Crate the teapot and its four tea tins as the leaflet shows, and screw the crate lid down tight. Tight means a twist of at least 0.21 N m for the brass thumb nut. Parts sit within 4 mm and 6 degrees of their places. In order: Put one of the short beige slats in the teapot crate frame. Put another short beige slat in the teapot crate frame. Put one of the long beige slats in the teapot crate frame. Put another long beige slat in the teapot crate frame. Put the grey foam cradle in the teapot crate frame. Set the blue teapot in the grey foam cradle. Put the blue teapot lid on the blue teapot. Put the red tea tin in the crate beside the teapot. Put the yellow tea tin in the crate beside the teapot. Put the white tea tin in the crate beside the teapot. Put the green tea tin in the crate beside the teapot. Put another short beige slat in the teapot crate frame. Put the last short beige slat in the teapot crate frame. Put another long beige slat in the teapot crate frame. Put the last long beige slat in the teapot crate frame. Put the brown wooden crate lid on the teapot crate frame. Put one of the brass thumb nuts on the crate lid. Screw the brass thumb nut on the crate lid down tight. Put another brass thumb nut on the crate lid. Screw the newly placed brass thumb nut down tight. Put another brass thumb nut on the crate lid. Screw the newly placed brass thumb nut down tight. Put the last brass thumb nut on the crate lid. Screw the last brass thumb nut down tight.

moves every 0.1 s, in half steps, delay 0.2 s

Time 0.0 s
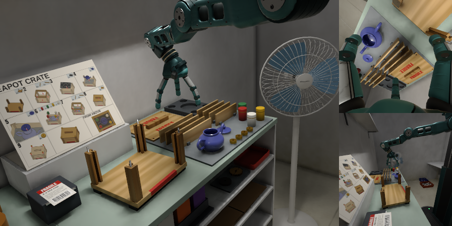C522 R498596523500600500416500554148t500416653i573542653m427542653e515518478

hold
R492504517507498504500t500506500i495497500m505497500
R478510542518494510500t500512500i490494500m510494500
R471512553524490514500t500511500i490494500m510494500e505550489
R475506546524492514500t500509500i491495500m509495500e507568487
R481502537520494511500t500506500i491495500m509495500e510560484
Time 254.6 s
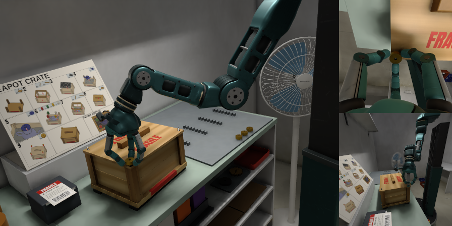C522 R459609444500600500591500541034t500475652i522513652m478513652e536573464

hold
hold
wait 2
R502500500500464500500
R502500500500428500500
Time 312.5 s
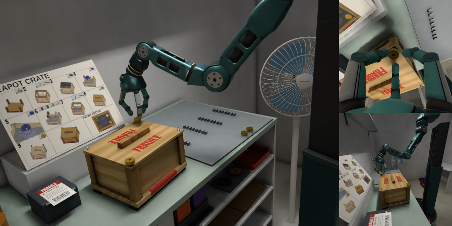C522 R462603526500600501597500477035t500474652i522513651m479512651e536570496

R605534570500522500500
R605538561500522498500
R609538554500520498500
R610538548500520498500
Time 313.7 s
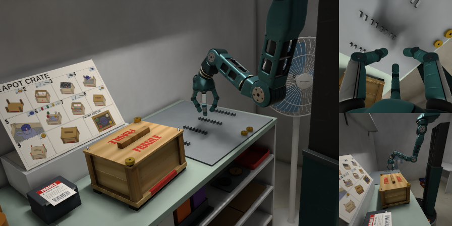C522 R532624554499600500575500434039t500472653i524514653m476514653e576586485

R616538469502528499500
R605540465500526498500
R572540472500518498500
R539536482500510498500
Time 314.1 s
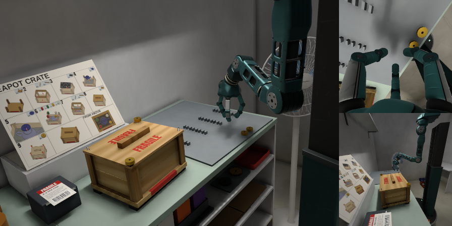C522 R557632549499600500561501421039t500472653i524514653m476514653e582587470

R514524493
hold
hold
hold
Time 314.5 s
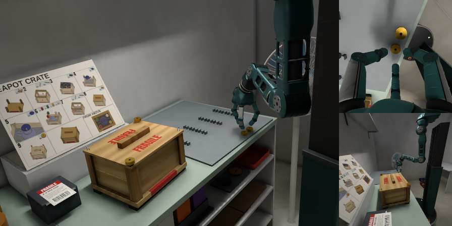C522 R565638546500600501555501417039t500472653i524514653m476514653e583586465

R500518500
R500538502
R500548502
R501542502
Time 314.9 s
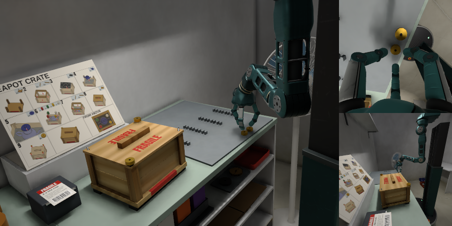C522 R565641546500600501555500417039t500472653i524514653m476514653e583586465

R502526500
hold
hold
hold
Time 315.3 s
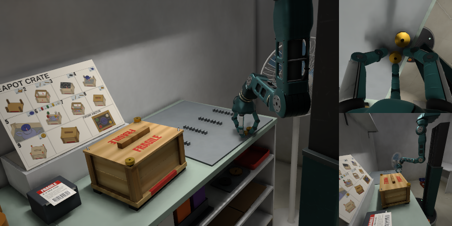C522 R565648546500600500555500417039t500472653i524514653m476514653e583586466

hold
Rt500504500i497498500m503498500
Rt500509500i492496500m507496500
Rt500512500i489494500m511494500
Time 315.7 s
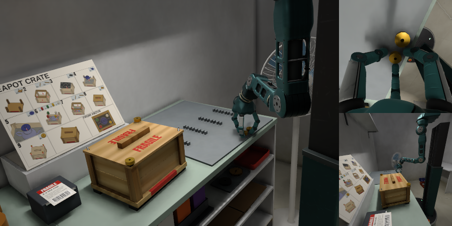C522 R565648546500600501555500417038t500473653i524514653m476514653e583586466

Rt500505498i495497498m505497498
Rt500512493i484491491m516491491
Rt500521488i474485482m526485482
Rt500525486i470482478m530482478
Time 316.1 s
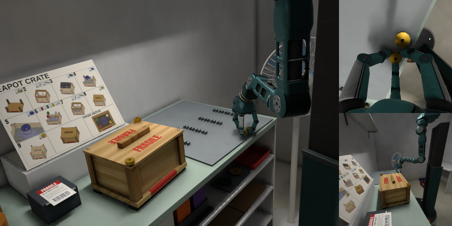C522 R565648546500600501555500417022t500481651i517510652m483510652e583586466

Rm531482478
R500496500m531482477
R500480500
R500462500
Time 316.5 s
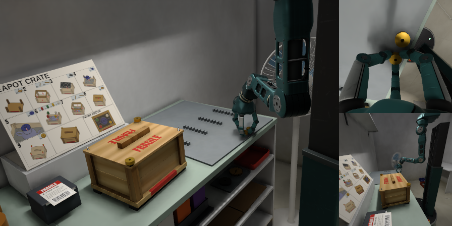C522 R565647546500600500555500417021t500482651i516509651m483510652e583586466

R500452502
R500456500
R500474500498500500500
R500490500
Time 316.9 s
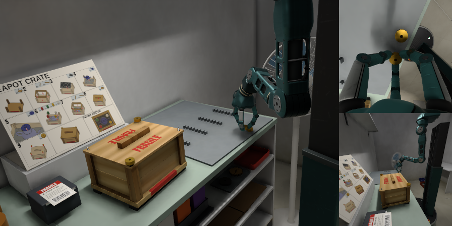C522 R565639546500600501555501417021t500482651i516509651m483510652e583586466

hold
hold
B499500501
B495500507
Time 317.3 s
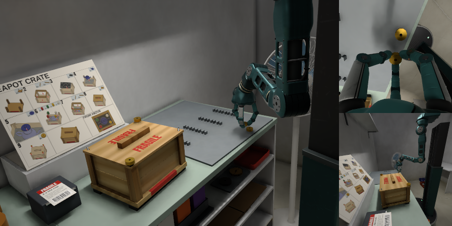C522 R565638546500600500555500417021t500482651i516509651m483510652e582586466

B487500520
B477499536
R501498494 B468499550
B461498560
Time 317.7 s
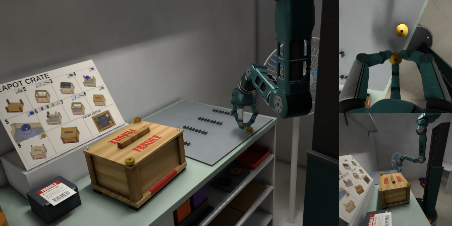C522 R563638541500600499560499420021t500482651i516509651m483510652e585586462

R501498494 B455497568
B452497574
B451497575
B451496575
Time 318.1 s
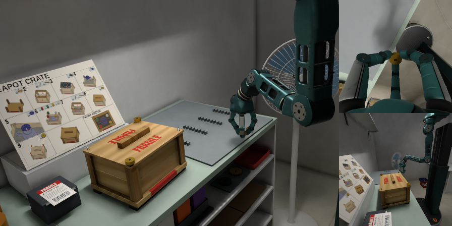C522 R558638515500600500576500435021t500482651i516509651m483510652e595586446

B454497571
Ri471484480m531481477 B459497562
B465498552
B473499540
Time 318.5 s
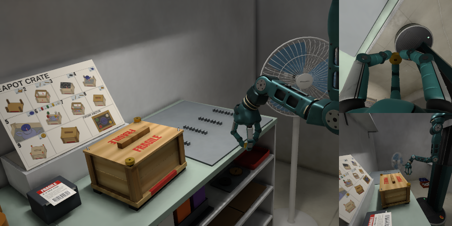C522 R558638495500600500586500450021t500482651i516509651m483510652e609586431

B483499525
B492499512
R497502505
hold
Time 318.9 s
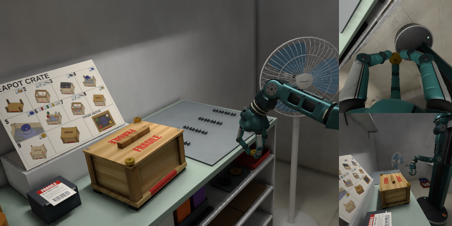C522 R560638485500600500590500457021t500482651i516509651m483510652e616586426

Ri471485480m531481476
Ri471485480m531481476
Ri471485480m531481476
Ri471485480m531481476
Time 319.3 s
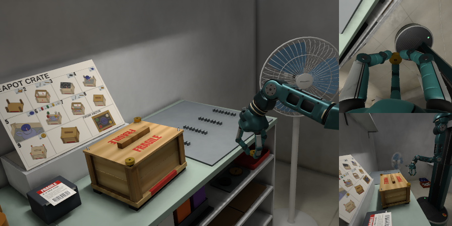C522 R560638486500600500590500457021t500482651i516509651m483510652e616586426

Ri471485480m531481476
Ri471485480m531481476
Ri471485480m531481476
Ri471485480m531481476
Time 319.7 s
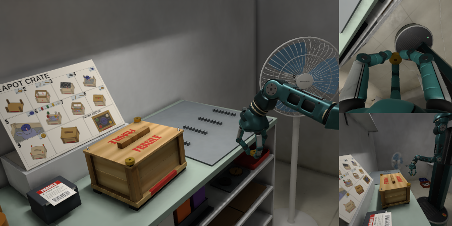C522 R560638486500600500590500457021t500482651i516509651m483510652e616586426

R493494503500496500500i471485480m531481476 B500500500
R478484507500486500500i471485480m531481476
R458472513500476500500i471485480m531481476
R440462519500468500500i471485480m531481476
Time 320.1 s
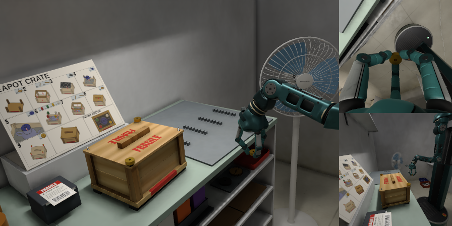C522 R558636486500600500592500461021t500482651i516509651m483510652e614587428

R431454521500464500500i471485480m531481476
R430452519500462500500i471485480m531481476
R431454515498462501500i471485480m531481476
R432454511498462501500i471485480m531481476
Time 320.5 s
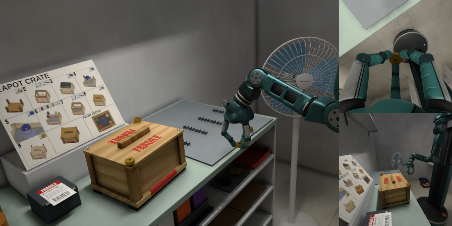C522 R544628490501600501599500485021t500482651i516509651m483510652e604586439

R432452509500462502500i471485480m531481476
R432452509500462500500i471485480m531481476
R432454509500462500500i471485480m531481476
R433454507500462500500t499523487i471485480m531481476
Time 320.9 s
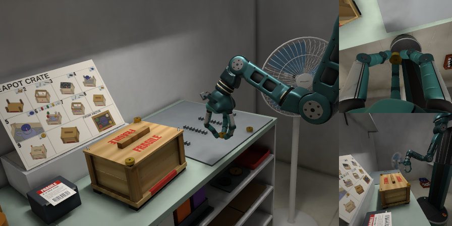C522 R528617493500600500599500517021t500482651i516509651m483510652e592582451

R432454503500462502500t499523487i471486480m531481476
R432452501500462502500t499523487i471486480m531481476
R434452501500462502500t499523487i471486480m531481476
R434452501500462500500i471486481m531481476
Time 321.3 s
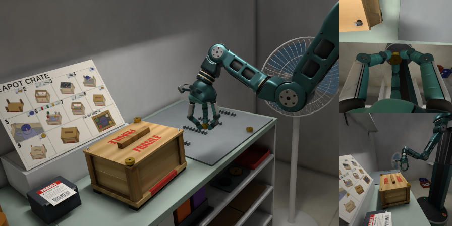C522 R516608493500600500591500540021t500482651i516509651m483510651e578575460

R434454499500462500500i471486481m531481476
R435454497500462502500i471486481m531481476
R444466495500466502500i471486481m531481476
R460490495500476500500t499523487i471486480m531481475
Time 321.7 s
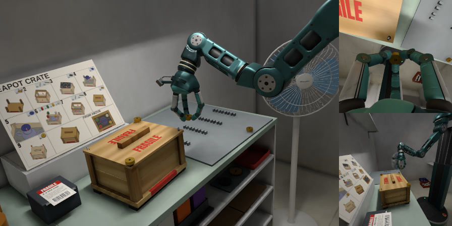C522 R502599493500600500577500564021t500482651i516509651m483510651e565564467

R478506497500486500500t499523487i471486480m531481475
Ri471486481m531481476
Rt499524486i469485479m532480474
R502500500t499524486i469485479m532480474
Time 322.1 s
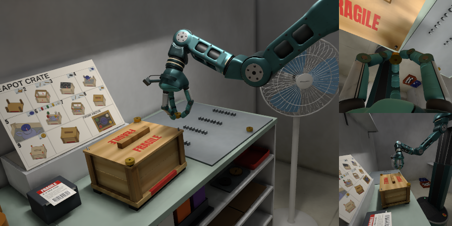C522 R496598492500600500568500573021t500482651i516509651m483510651e560559468

Rt499524486i469485479m532480474
Rt499524486i469485479m532480474
R500504500t499524486i469485479m532480474
R498522500t499524486i469485479m532480474
R496540499t499524486i469485479m533480474
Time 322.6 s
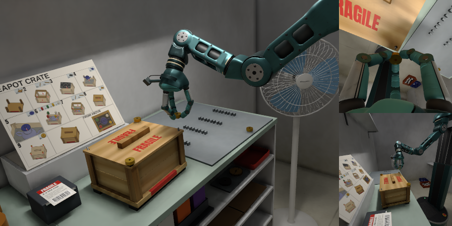C522 R496598493499600500568500573021t500482651i516509651m483510651e560559468

R496540499t499524486i469485479m533480474
R498528501t499524486i469485479m533480474
R500516502500500500500t499525485i468484477m534479472
R500510502t499525485i468484477m534479472
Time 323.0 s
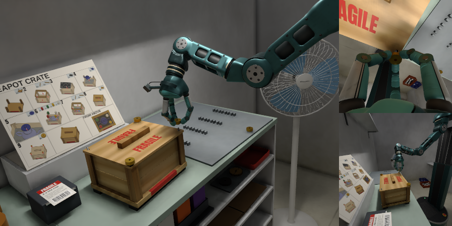C522 R495605492500600500568500573021t500482651i516509651m483510651e561560468

R500504500t499525485i468484477m534479472
R500500498t499525485i468484477m534479472
R500500498t499525485i468484477m534479472
R502502500t499525485i468485477m534479472
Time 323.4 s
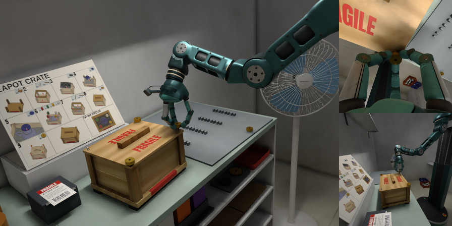C522 R495607493500600500568500573021t500482651i516509651m483510651e561560468

R500504500t499525486i468485478m534479473
R500508500t499525486i468485478m534479473
R500512500t499525486i468485478m534479473
R500514500498504500500t499525486i468485478m534479473
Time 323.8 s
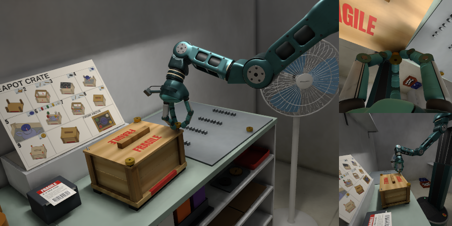C522 R495607492499600500568500573021t500482651i516509651m483510651e561560468

R500514500499526498500t499525486i468485478m534479473
R500514502500552498500t499525486i468485478m534479473
R500514500500566498500t499525486i468485478m534479473
R502514500500568500500t499525486i468485478m534479473
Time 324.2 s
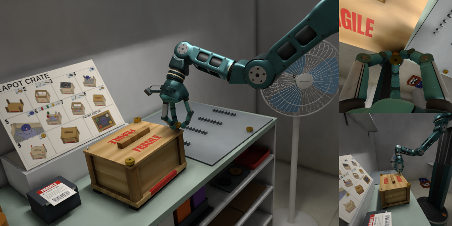C522 R495607493500600500580500559021t500482651i516509651m483510651e562563466

R502514499500570500500t499525486i468485478m534479473
R502514499500570500500t499525486i468485478m534479473
R500514498499570498500t499525486i468485478m534479473
R500514498499566498500t499525486i468485478m534479473
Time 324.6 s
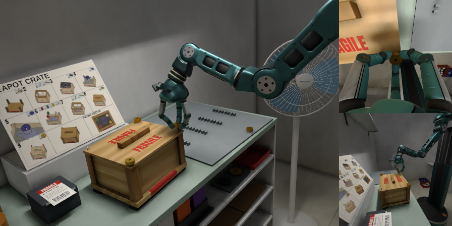C522 R496607493499600500600501508021t500482651i516509651m483510651e566568461

R500514498500544500500t499525486i468485478m534479473
Rt499525486i468485478m534479473
R500514498500504498500t499525486i468485478m534479473
Rt499525486i468485478m534479473
